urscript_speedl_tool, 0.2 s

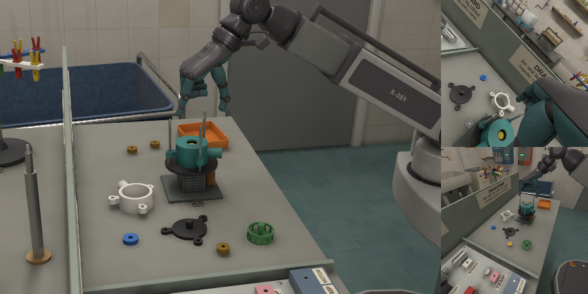R -23 466 1186, 0 100 -1, -89 0 -45, 53, tips 15 -2 122, 15 96 121, 6 36 87, -8 31 78, -18 32 70. Base. Camera 667, 2 42 91, 100 -4 0

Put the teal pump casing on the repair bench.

speedl(in_tool([-0.103, 0.021, 0.058, -0.02, -0.03, -0.26]), a=5)
rq_move(108)
set_thumb([0.000, 0.000, 0.000])
set_index([0.000, 0.000, 0.000])
set_middle([0.000, 0.000, 0.000])
set_ring([0.000, 0.000, 0.000])
set_little([0.000, 0.000, 0.000])
set_base([0.000, 0.000, 0.00])
